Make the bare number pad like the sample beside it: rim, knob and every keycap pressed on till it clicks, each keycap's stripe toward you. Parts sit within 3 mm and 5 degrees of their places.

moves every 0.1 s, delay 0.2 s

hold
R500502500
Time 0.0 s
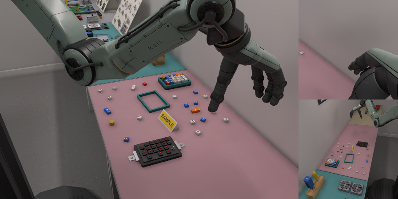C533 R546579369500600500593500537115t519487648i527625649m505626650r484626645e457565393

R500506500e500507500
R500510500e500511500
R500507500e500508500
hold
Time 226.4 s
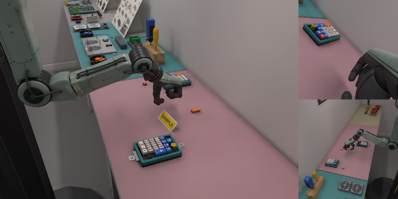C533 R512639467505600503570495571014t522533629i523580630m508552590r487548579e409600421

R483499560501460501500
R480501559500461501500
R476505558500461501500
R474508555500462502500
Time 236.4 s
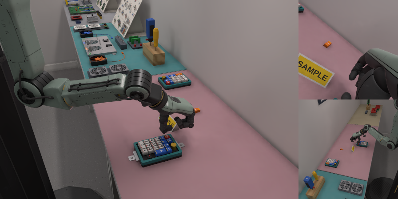C533 R520640421509600504588490546021t522528629i523584630m508553589r487549580e411600419

R525500539499462502500t500504501i500496501r500500501
R522500537500465501500t500505500
R519502532500469500500t500504500
R517504529499471500500t500503500
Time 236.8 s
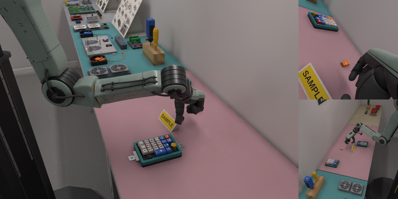C533 R531640438503600505548494587019t522529629i523581631m508553590r487549580e437594416

R517506527499473501500t500500499i500497499m500500499
R515507524500477501500t500499500i500499500m499500500
R513507521500480500500t500499500m499500500
R511507520499481499500t500502499i500498499m500500499r500500499
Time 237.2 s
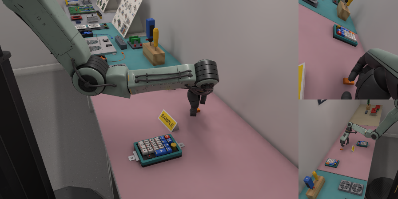C533 R539642451500600505507495600015t522532628i523579630m508553589r487549580e458584419

R510506518499483499500t500502500i500501500m501500500r500499500
R510507516500485500500r500500501
R507505511500490500500m500500501r500500501
hold
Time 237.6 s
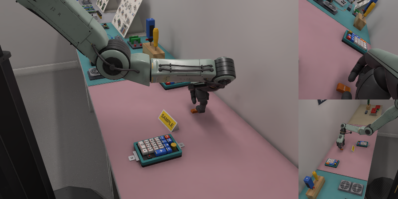C533 R544645459499600504479496598014t522533628i523579630m508552589r487548579e474572424

hold
hold
R499501500500500500500
R498505499t500504500i500496500
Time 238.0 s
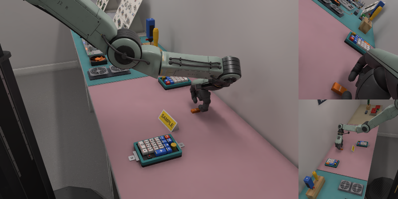C533 R545646461499600504473496596014t522533629i523580631m508552590r487548580e476570425

R496507499t500501500i500499500r500500499
R495510499t500503499i500497499m500500498r500500498
R496510499t500501500i500498500m500501500r500500499
R498507499t500499500i500499500m500500501
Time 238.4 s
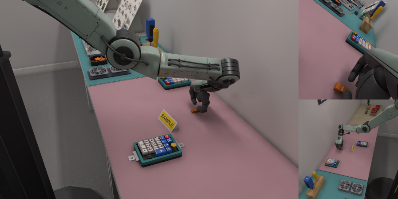C533 R544649461499600503473496596011t522535629i523578631m508552590r487548580e475571425

R501504500t500501499i500497499m500500499
R501502500t500501500i500498500m500500501r500500501
Rt500501500i500499500m500500499
Rt500502499i500497499m500500499r500500499
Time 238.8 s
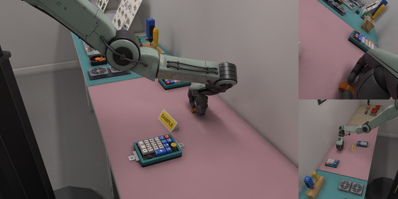C533 R544651461499600503473496596009t522536628i524576630m508553589r487548579e476570425

Rt500502500i500499500m500500501r500500501
Rt500501500i500498500m500500501r500500499
Rt500501501i500498501r500500501
Rt500503501i500496501
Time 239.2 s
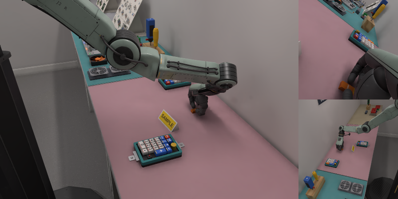C533 R543651460499600503473496596006t522538628i524574630m508552589r487548580e476570425

Ri501495500
Rt500504500i501495500
Rt500500499i500499499
Rt500502498i500497498m500500499r500500498
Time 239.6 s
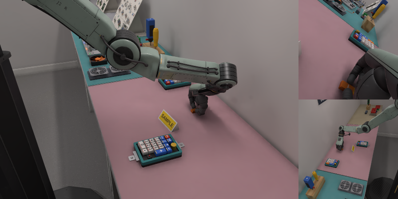C533 R543651460499600503473496596003t522539629i524571632m508552589r487548580e476570425

Rt501505497i501495497m500499496r500500496
Rt501506497i501494497
R500495500t501507497m500500496r500500496
R500490499500501500500m500500496r500500497
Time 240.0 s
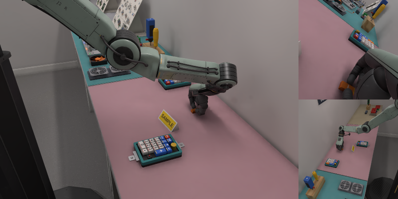C533 R544652460499600503473496596003t522539629i524570631m508552586r487548577e476570425

R497486496500505500500m500500496r500500497
R495483493500510500500m500500496r500501497
R493482491499511500500
R491484488499514500500m500500496r500501497
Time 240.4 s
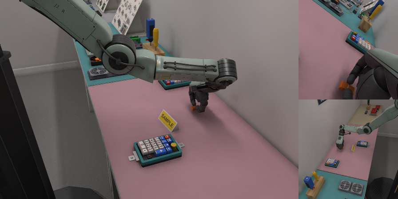C533 R543646459500600503480497598003t522539629i524570631m508552582r487549573e469576424

R489489485499520500500
R487493483499523500500m500500497r500501497
R486494481499525501500m500501498
R484497477499529501500
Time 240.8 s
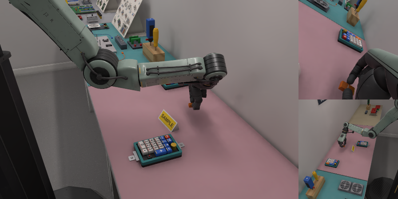C533 R538640453501600502508498600003t522539629i524570631m508552578r487550570e454586420

R482500474498533501500m500502499r500502498
R479501471498538501500
R477501468498541501500
R477501467498542501500
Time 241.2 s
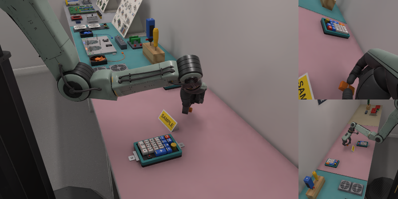C533 R530639441499600500556501583004t522539629i524570631m508554576r486552567e433596418

R478500468498542501500
R479500469498540502500
R480501470498539502500
R480501470499538502500
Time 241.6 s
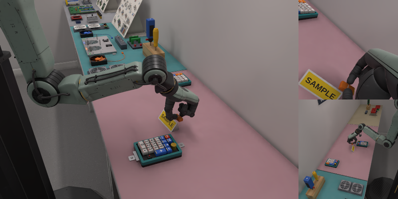C533 R519639427496600500594504534004t522539629i524570631m508554576r487552567e411600420

R480501470499537502500
R480501470499538502500
R480501470499538502500
R479501469499539502500
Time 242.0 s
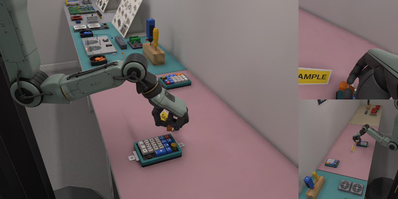C533 R510639414494600503597506476004t522539629i524570631m508554576r487552567e399600421

R478501467500541503500
R478501467500542503500
R480505469500538502500
R482509474500533502500
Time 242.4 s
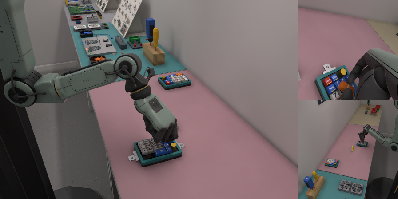C533 R500639400495600508564510424004t522539629i524570631m508554576r487552567e397600421

R486510481500525502500
R491509487500516502500
R496506493500508502500
R499502498499503501500
